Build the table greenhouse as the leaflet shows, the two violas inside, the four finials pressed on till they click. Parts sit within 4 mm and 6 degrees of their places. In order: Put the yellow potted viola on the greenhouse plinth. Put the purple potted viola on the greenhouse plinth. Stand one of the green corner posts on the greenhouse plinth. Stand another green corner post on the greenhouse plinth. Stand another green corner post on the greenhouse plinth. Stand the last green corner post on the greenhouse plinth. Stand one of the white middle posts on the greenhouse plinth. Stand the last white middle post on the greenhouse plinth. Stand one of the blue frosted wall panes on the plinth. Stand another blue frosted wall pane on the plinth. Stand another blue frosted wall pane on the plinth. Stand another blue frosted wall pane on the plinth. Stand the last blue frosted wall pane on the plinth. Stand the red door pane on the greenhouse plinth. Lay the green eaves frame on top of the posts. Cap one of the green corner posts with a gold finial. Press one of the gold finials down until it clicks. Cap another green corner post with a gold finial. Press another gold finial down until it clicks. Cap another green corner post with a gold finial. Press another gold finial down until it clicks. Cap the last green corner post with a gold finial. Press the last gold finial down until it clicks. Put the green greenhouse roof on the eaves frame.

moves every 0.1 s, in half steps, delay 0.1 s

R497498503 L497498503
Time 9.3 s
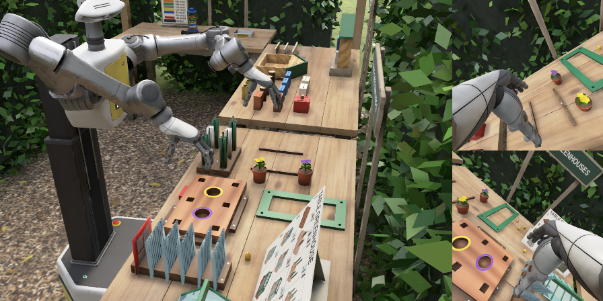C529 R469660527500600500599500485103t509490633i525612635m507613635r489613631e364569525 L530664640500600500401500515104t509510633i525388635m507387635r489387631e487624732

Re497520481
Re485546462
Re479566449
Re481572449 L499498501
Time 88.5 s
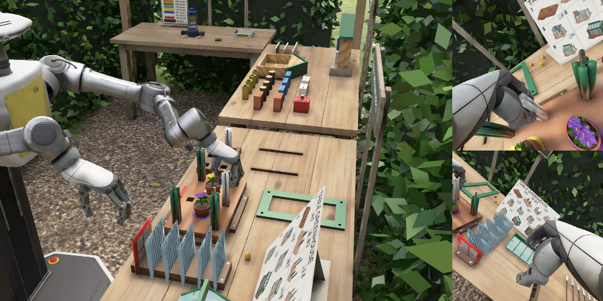C529 R426655458500600500599500486068t512509634i525593636m506593636r489593632e315608433 L496697556501600500402501519024t515471634i526432636m507430636r489438632e427655640

L499458501t499509500i499489499m500491500r500485500e506472497
L497438503t499505500r500487500
L498422515t500501500r500492500
L499420538i500499500
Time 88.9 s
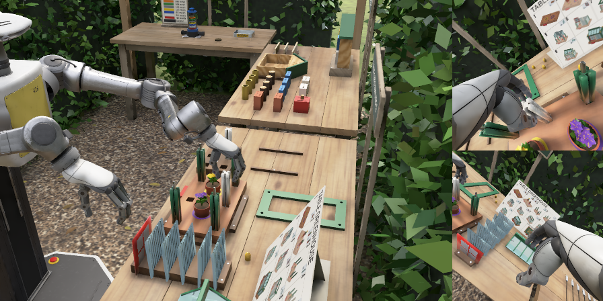C529 R426655457500600500599500486068t512509634i525593636m506593636r489593632e315608433 L496690556501600500402501519042t514479634i525421635m507421636r489423632e428650640

L501430567501502501500
L504448594
L503464611499502501500e494482595
L502476616499502501500
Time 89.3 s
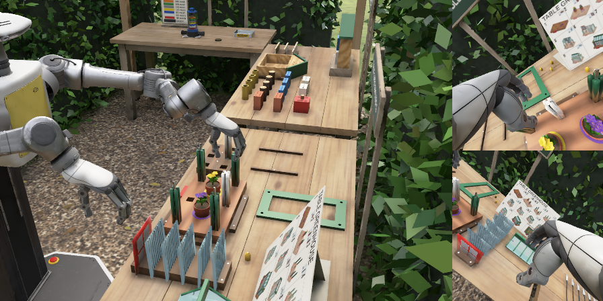C529 R426655458500600500599500486068t512509634i525593636m506593636r489593632e315608433 L497675570501600500402501520042t514479634i525420635m507421636r489420632e429643656

L502480616501504501500
L502488616
L502490616
L502496616500502500500
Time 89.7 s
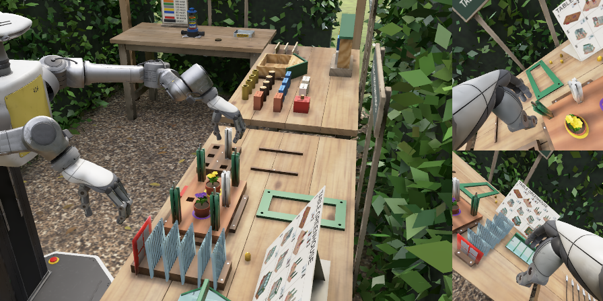C529 R426654458500600500599500486068t512509634i525593636m506593636r489593632e315608433 L497672590501600500402501522042t514479634i525420635m507421636r489420632e425642671

L502498616e466496582
L502504616500504503500e463490579
L502508616
L504516615
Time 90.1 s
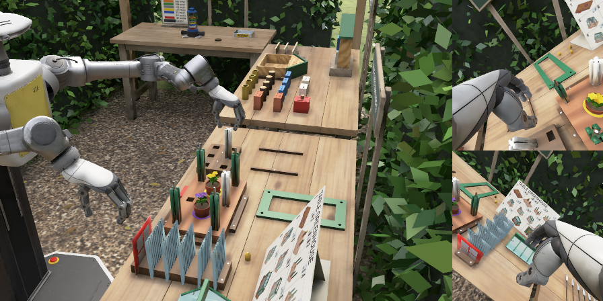C529 R426654458500600500599500486068t512509634i525593636m506593636r489593632e315607433 L498672614500600500403500524042t514479634i525420635m507421636r489420632e418641689

L503522608500502500500
L502532595
L500536572
L499532541
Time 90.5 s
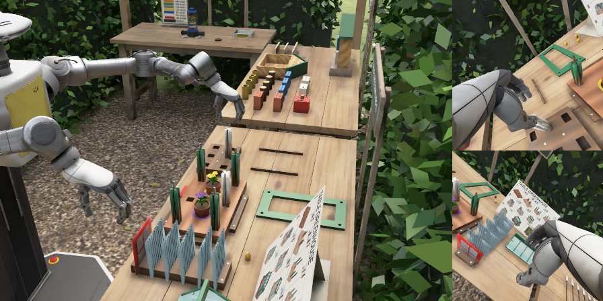C529 R426654458500600500599500486068t512509634i525593636m506593636r489593632e315608433 L498678637500600500403500526042t514479634i525420635m507421636r489420632e407642704

L499522517
L498510504
hold
hold
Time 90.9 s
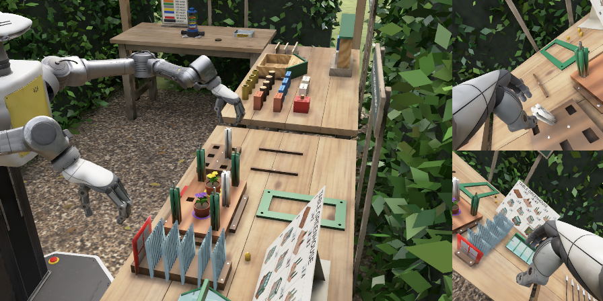C529 R426655458500600500599500486068t512509634i525593636m506593636r489593632e315608433 L498682641499600500403500525042t514479634i525420635m507421636r489420632e406644705

hold
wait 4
L497508500500502500500
L497520500
L497542500
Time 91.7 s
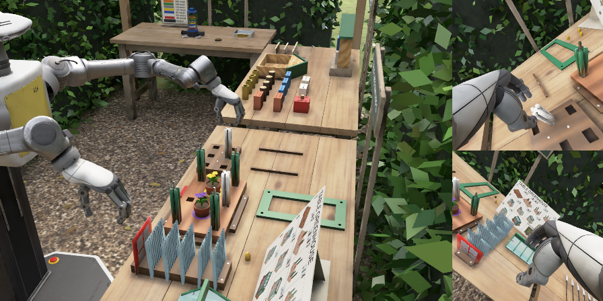C529 R426654458500600500599500486068t512509634i525593636m506593636r489593632e315608433 L498683640499600500403499526042t514479634i525420635m507421636r489420632e406645705

L497556500500502497500t500498500i500501500m500503500r500502500
L497560500t501495500i500505500m500506499r500506500e497526497
L497554500
L499538501500500500500t501496500i500505500m500505500r500506500
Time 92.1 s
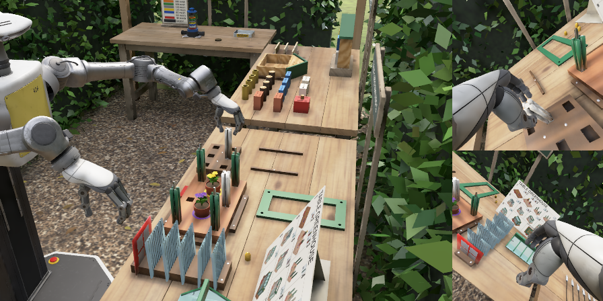C529 R426654458500600500599500486068t512509634i525593636m506593636r489593632e315608433 L498694640500600500404500527035t514476634i525423635m507425635r489424632e405650705

L499526501t501496500i500505500m500504500r500506500
L499510501i500505500m500504500r500506500
Lt501497500i500505500m500505500r500506500
Lt501496500i500505500m500504500r500506500
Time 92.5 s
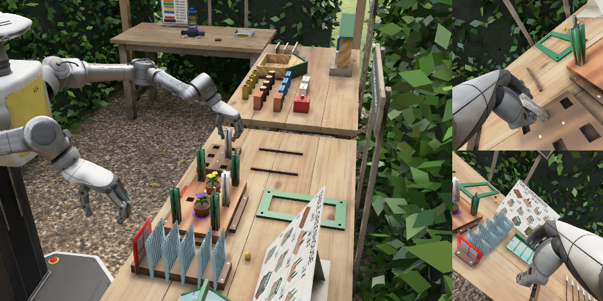C529 R426654458500600500599500486068t512509634i525593636m506593636r489593632e315608433 L498699640500600500404500527026t515472634i525429635m507429635r489430632e405652704

Li500505500m500505500r500506500
Lt500501500i500505500m500501500r500506500
Lt500496499i500502499r500502500
Lt501488497i499504498m500502499
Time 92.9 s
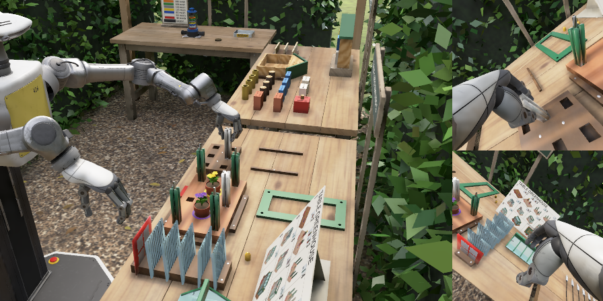C529 R426654458500600500599500486068t512509634i525593636m506593636r489593632e315608433 L498699640500600500404500527022t515471634i525433636m507433636r489438632e405652704

Lt502481495i499506497m500504498
L499496501t501483495i499508497
L499486501t501484495i499510497m499507497
L499470501t501485496
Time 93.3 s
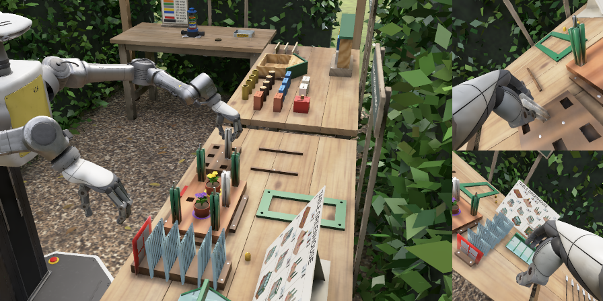C529 R426654458500600500599500486068t512509634i525593636m506593636r489593632e315608433 L498699640500600500404500527019t516467634i525433635m507432635r489438632e405651705

L497452500t501485496
L493440495t501485496
L479452473t501484496
L460470450t501484496m500506498
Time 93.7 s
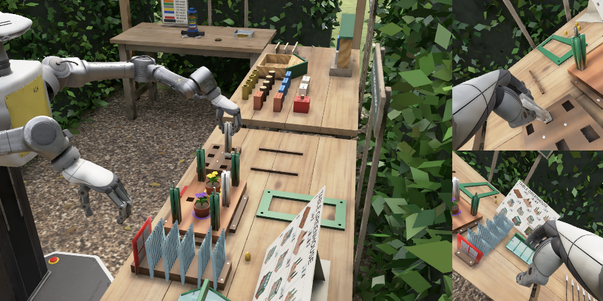C529 R426654458500600500599500486068t512509634i525593636m506593636r489593632e315608433 L498689640500600500404500527019t516468634i525433635m506433635r489438632e406647705

L436488431501500499500t501484495
L420490426t501484495
L406494429502500496500t501484495
L402496433502500496500t501485495
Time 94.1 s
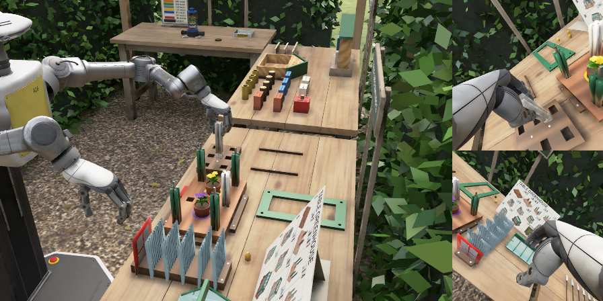C529 R426655458500600500599500486068t512509634i525593636m506593636r489593632e315608433 L487687627501600501404501527019t516468634i525433635m506432635r489438632e406648704

L397498437502500496500t501485495e505514490
L398498438503500494500t501485495
L400498434505500493500t501485495
L405500430505500493500t501485496
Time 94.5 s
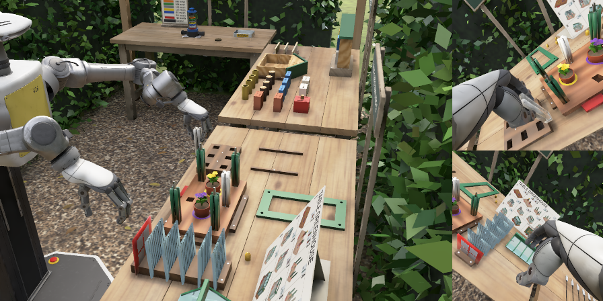C529 R426654458500600500599500486068t512509634i525593636m506593636r489593632e315608433 L467686614506600503404505527019t516468634i525433635m506432635r489438632e407652702

L414502419506500492500t500485496
L428502408508500490500t500485496
L452502396508500488500t500484496e554522384
L476504387508500488500t500484496e552512372
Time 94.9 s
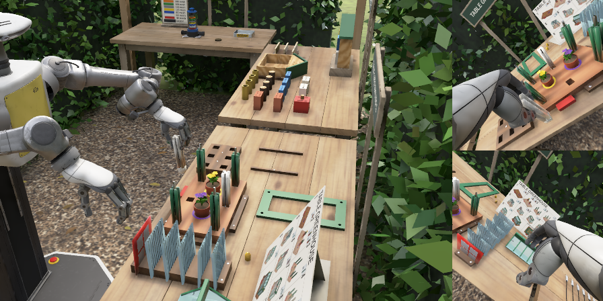C529 R426654458500600500599500486068t512509634i525593636m506593636r489593632e315608433 L451686598513599507404510526019t516468634i525433635m506433635r489438632e414658688

L502506385508500488500t500484495
L521506389506502489500t500484495
L534506400506502489500t500484495
L536508414505500490500t500485495e516492410
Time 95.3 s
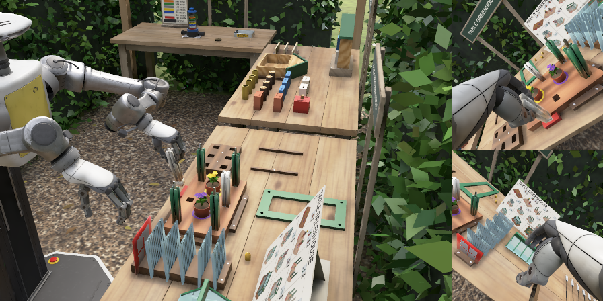C529 R426655457500600500599500486068t512509634i525593636m506593636r489593632e315608433 L451688575521597512405517527019t516468634i525433635m506433635r489438632e424660663

L529508439503500492500t500485495
L517508466t500484495
L509504486t500484496
Lt500485496
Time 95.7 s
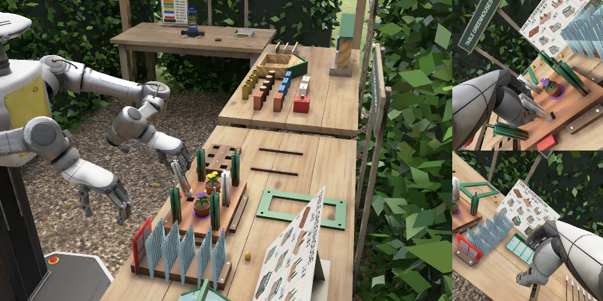C529 R426655457500600500599500486068t512509634i525593636m506593636r489593632e315608433 L457690561526595516406521528019t516468634i525433635m506433635r489438632e426659649

L500498503499500499500t500485495
Lt500484495
L497500503500500497500t500484495
L499506501500498494500t500485496
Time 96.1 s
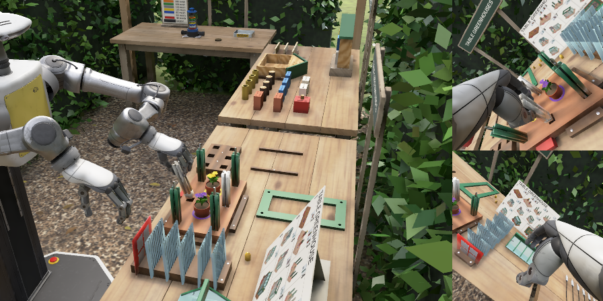C529 R426654458500600500599500486068t512509634i525593636m506593636r489593632e315608433 L457690560526595515406521528019t516468634i525433635m506433635r489438632e426659648

L500512500502496493500t500485496
L500512500t500485495m500507497
L497510500500498497500t500484495
L492504500t500484495
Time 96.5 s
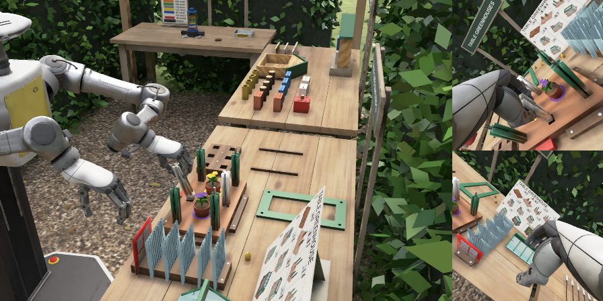C529 R426655457500600500599500486068t512509634i525593636m506593636r489593632e315608433 L458692560529594517407524526019t516468634i525433635m507433635r489438632e425661647

L490500498t500484496
L496498501497500506500t500485496
L507500507492500512500t500484496
L519500515488500519500t500484496
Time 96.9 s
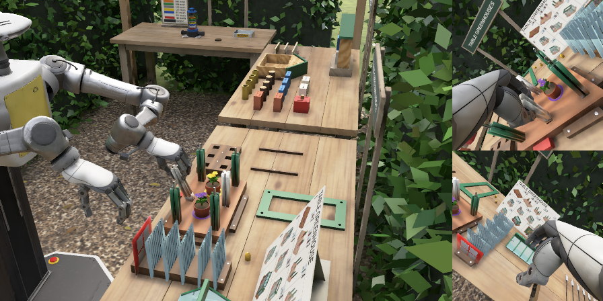C529 R426655457500600500599500486068t512509634i525593636m506593636r489593632e315608433 L457693559529594516406524526019t515468634i525434635m507433635r489438632e425662646

L526502520486500523500t500484496
L529506520486500526500t500484495
L530508519485500525500t500484495e497500532
L526512517488500519500t500484495
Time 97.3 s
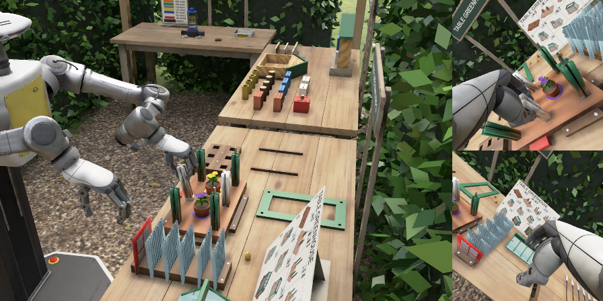C529 R426654458500600500599500486068t512509634i525593636m506593636r489593632e315608433 L462694562511599506403509524019t515468634i525434635m507433635r489438632e424662654

L519514515492500512500t500484495
L508514509t500484496
L501508504499500501500t500484496
Lt500484495
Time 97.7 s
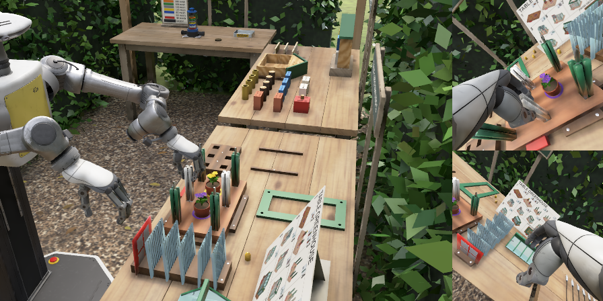C529 R426655458500600500599500486068t512509634i525593636m506593636r489593632e315608433 L465697564503600502403503524019t516468634i525434635m507433635r489438632e424663657

Lt500484495
L500502503t500484495
Lt500485495
R500498503t500502500i500499500m500498500r500499500 Lt500488497i499507498m500505498
R508498506t501505500i500496500m500495500r500495500 Lt500496499i500502499m500502499
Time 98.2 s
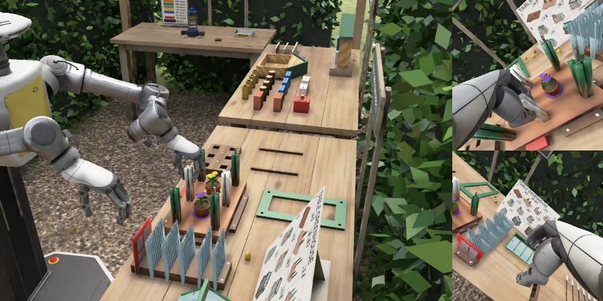C529 R426655457500600500599500486068t512509634i525593636m506593636r489593632e315608433 L465698564503600502403503524019t516468634i525434635m507433635r489438632e424663657

R521500511500502500500t501508500i500492500m500492500r500492500 Lt500500501i500499500m500499500
R542508516t502510500i500490500m500490500r500490500 Lt500501500r500499500
R563520522499504501500t502511500i500489500m500489500r500489500 L499500501i500499500m500499500r500498500
R581530527499504501500t502510500i500489500m500489500r500489500 L499494501t500500499i500499500m500499500r500498500
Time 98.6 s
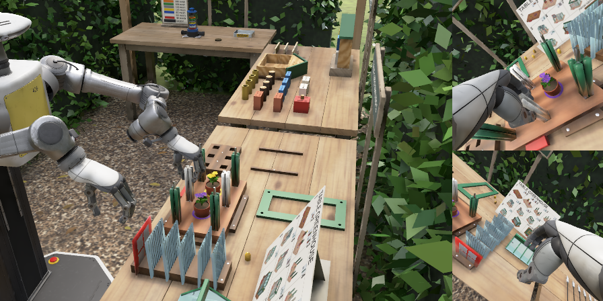C529 R430655459500600500599500485053t513516634i525585636m506585636r489586632e321612432 L465698564503600502403503524022t515470634i525432635m507432635r489438632e423664657

R589538530500506500500t502509500i500489500m500489500r500489500e610568509 L499490501t500502500i500497500m500497500r500496500
R593540532499506499500t501509500i500489500m500489500r500489500e607558517 L497480503t499507500i500493500m500493500r500492500
R592540533499506499500t502509500i500494499m500494499r500494500e606558525 L497468503t498509500i500490500m500490500r500488500
R592542533499504499500t500503500i500495499m500495499r500495500e603556531 L497446503t499506500r500487500
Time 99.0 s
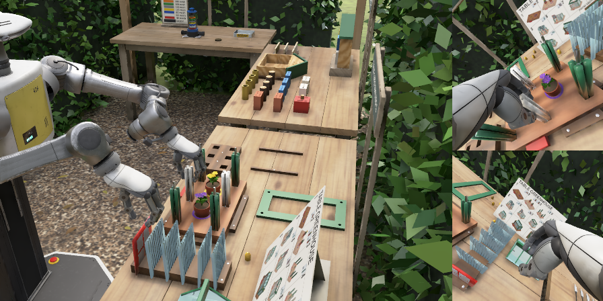C529 R450664465499600500598501481024t515529634i525570636m506569636r489570632e347627435 L465696564503600502403503524031t515474634i525427635m507426635r489431632e424662657

R590544532499504499500t500503500i500497500m500498500 L498430507
R592544530499504499500t500500499i500500501m501500500 L497424524i499498500
R590546532499506499500t500505499i500498500m500499500 L496428549m499500500
R590546532499506496500t500502500i500499500 L494442580e495468566
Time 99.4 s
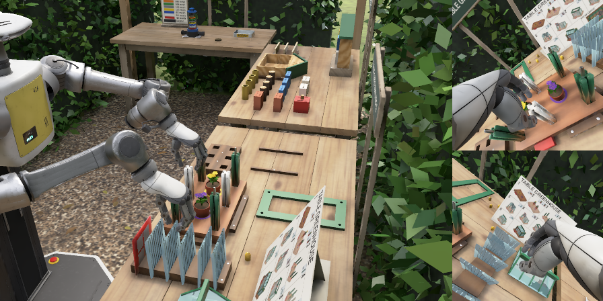C529 R467672471498600500598502478017t516533634i525567636m506567635r489567632e361635441 L465684566503600501403503524042t514478634i525421635m507420635r489420632e426656658

R588548531499506496500t500501500i500497499m500499500 L495456602499500501500e484476590
R579544528t500505499i500496499m500498500 L494468613e475482598
R567542523499504499500t500498500i500501500m500501500 L493476614e466486600
R546532515t500502500i500499500m500499500 L493480614500500503500e459486601
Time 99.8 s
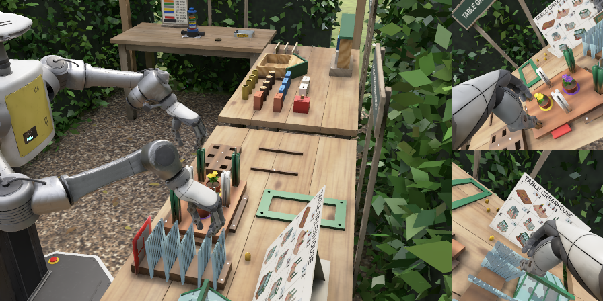C529 R485682477499600500597501475013t516536633i525564635m506566635r489567632e377642452 L464674584503600501403503524042t514478634i525420635m506420635r489420632e423651674

R526522508t500498501i500503501m500501500 L492482617e451486604
R510510502 L492486617e445482601
L491486616
L493488614
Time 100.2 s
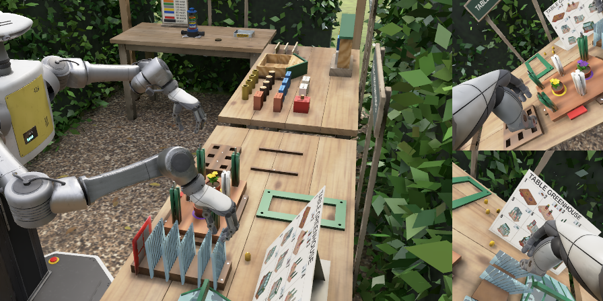C529 R492687479499600500597501474014t516535634i525566636m506566635r489567632e383645458 L462671610502600500403502524042t514478634i525420635m506420635r489420632e409647701

L493488614
L494492616500500503500
L494492616
L494494616
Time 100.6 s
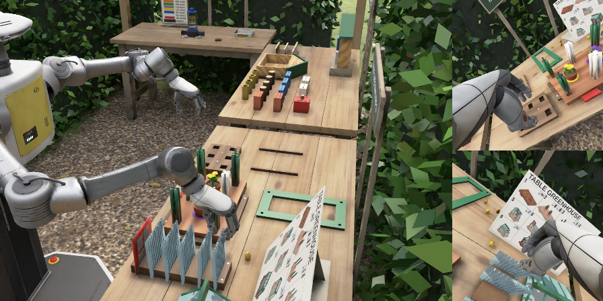C529 R492687479499600500597501474015t516535634i525566636m506566635r489567632e383645458 L461669631502600500403502524042t514478634i525420635m506420635r489420632e396642715

L493494614
L493496614e408440556
L493496611
L493498606499500501500
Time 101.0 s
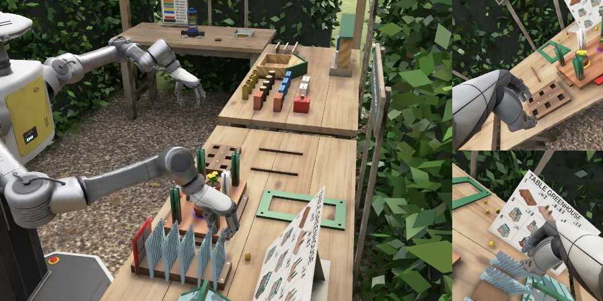C529 R492687479499600500597501474015t516535634i525566636m506566635r489567632e383645458 L460668654501600500403501524042t514478634i525420635m506420635r489420632e377632729

L495502593
L496504568
L496506541
L496504517
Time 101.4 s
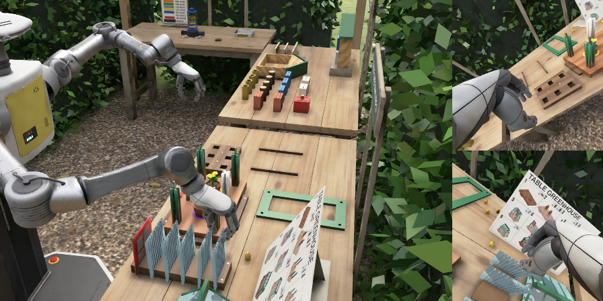C529 R492687479499600500597501474015t516535634i525566636m506566635r489567632e383645458 L459669674501600499403501524042t514478634i525420635m506420635r489420632e361617734

L497500506
hold
hold
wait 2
R497498497 L496498498
